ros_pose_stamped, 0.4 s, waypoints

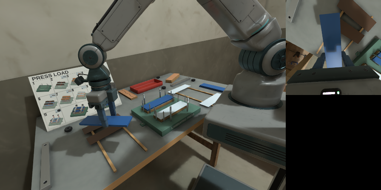R 440 409 138, 0 0 -100, 44 -90 0, 54. Base. Camera 61 612 404, 63 -65 -42, -75 -66 -10
pose: {position: {x: 0.4399, y: 0.4090, z: 0.1384}, orientation: {x: -0.974, y: -0.227, z: 0.003, w: 0.000}}
gripper: {position: 0.0541}
base: {forward: 0.0000, left: 0.0000, turn_left: 0.000}

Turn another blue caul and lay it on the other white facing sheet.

pose: {position: {x: 0.3995, y: 0.2602, z: 0.1399}, orientation: {x: -0.913, y: -0.409, z: 0.005, w: 0.001}}
gripper: {position: 0.0431}
base: {forward: 0.0001, left: 0.0000, turn_left: 0.000}
